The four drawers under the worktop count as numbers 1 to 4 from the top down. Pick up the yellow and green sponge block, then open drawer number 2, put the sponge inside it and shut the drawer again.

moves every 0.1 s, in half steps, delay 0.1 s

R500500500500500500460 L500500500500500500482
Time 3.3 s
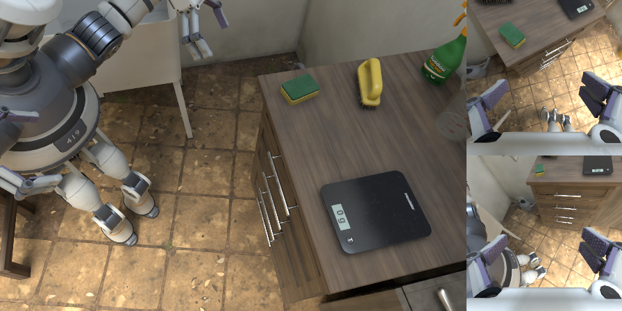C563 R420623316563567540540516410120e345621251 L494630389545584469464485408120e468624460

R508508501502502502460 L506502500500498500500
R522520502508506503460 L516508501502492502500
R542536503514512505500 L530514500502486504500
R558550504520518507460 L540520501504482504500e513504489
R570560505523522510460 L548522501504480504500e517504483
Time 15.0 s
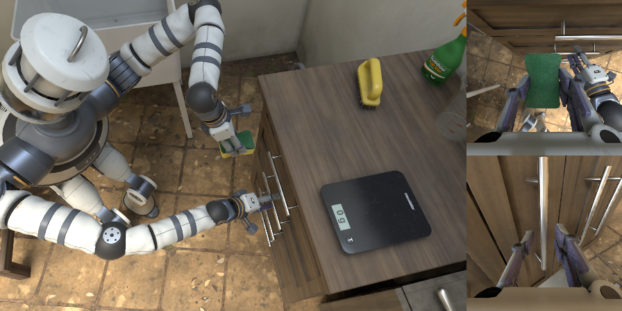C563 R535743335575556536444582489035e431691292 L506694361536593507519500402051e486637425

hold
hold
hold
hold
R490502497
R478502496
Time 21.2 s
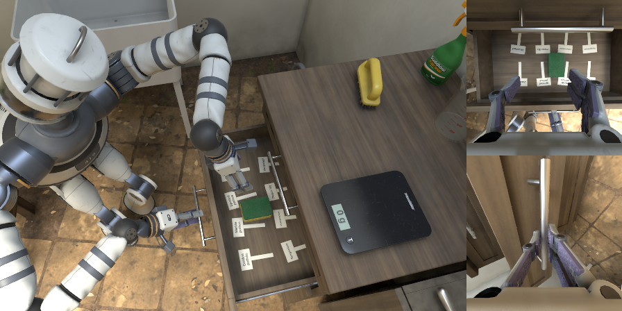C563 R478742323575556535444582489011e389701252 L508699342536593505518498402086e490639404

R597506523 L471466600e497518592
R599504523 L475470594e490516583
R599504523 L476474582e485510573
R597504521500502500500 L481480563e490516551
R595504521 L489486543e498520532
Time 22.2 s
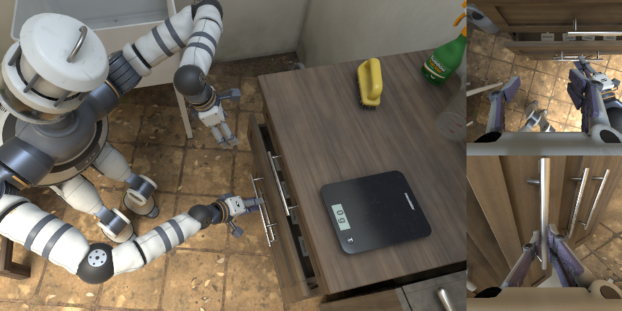C563 R525742333575555536444582489011e426689279 L500689369536593506519499402086e487644432

R535504509e523494544
R530504506
R528504506
R528502506
R524502506500502500528
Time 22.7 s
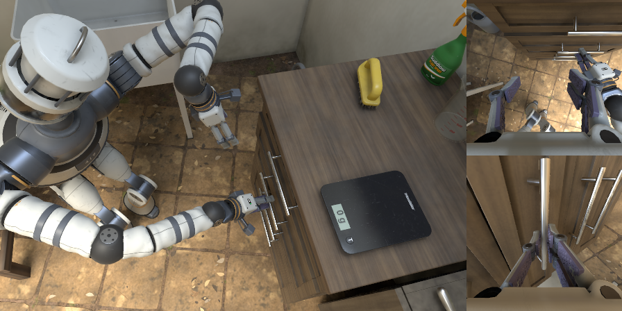C563 R533742334575556536444582489011e431687289 L500689369535593506519500402086e487644432

hold
hold
hold
R504502500
hold
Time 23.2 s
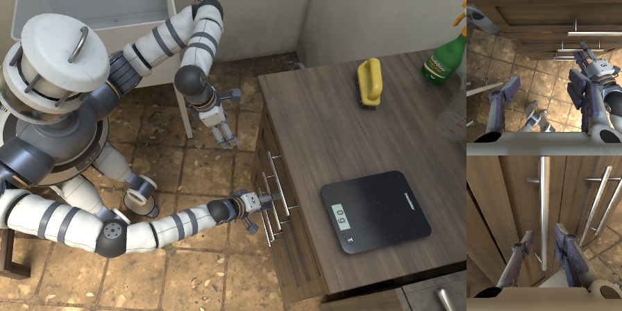C563 R535743335575556535444582489040e432689293 L500689369535593506519499402086e487644432

hold
hold
R488492495
R477482488
R459472479
R442466476500500502540
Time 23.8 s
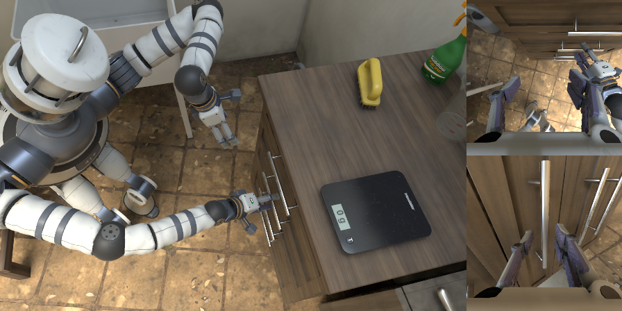C563 R534741334575556535444582489040e432685290 L500689369535593506519499402086e487644432

R428462473
R422458472
R426464475502498500500
R433470477
R451480484
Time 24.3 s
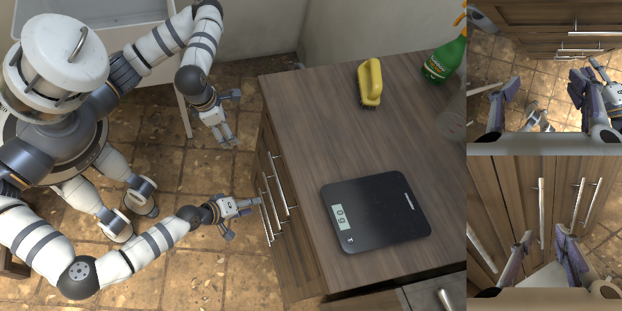C563 R516731327575556535444582490045e421680269 L500689369535593506519499402086e487644432

R465486489
R482494495
R494498498
hold
hold
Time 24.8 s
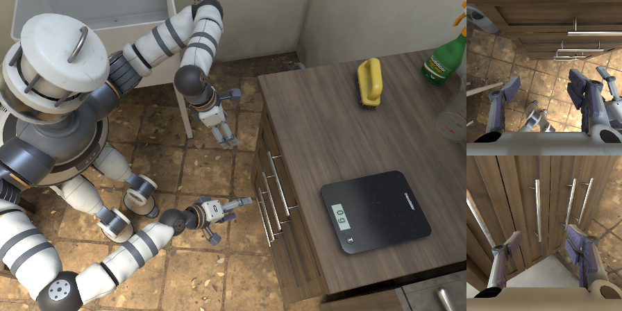C563 R508728324575556535444582490080e415679262 L500689369535593506519499402086e487644432

hold
hold
hold
hold
hold
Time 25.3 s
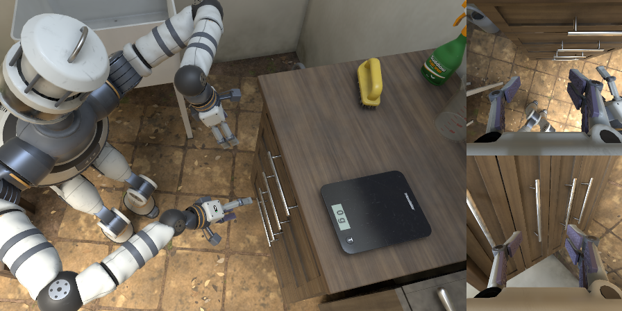C563 R509728324575556536444582490080e415678262 L500689369535593506519499402086e487644432

hold
hold
hold
hold
hold
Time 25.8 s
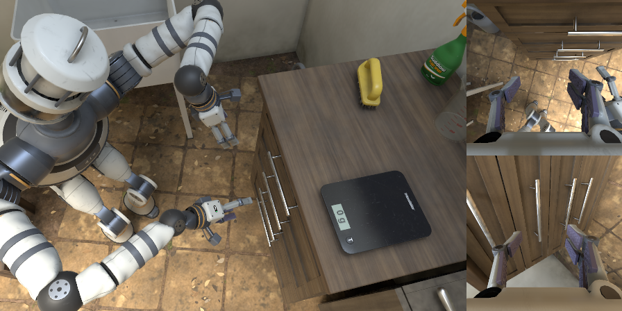C563 R509728324575556536444582490080e415678262 L500689369535593506519499402086e487644432

done
